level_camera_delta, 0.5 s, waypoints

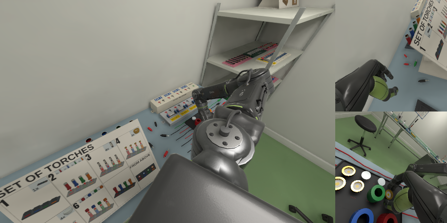R 241 599 471, 0 100 -1, 49 -1 -87, 32, tips 15 23 125, 24 71 125, 7 71 125, -10 40 66, -21 39 60. L -559 390 25, 0 100 0, -2 0 -100, 13, tips 15 -27 124, 15 -66 125, 7 -44 74, -10 -40 66, -21 -39 60. Base. Head -59 44. Camera 622, 0 70 72, 100 0 0

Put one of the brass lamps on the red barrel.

R501503500500500500493t500506500i500496500m500495500r501500500l500500500 L500500500500500500499t500500500i499500500m500500500r500500500l500500500 B500500500 E501500
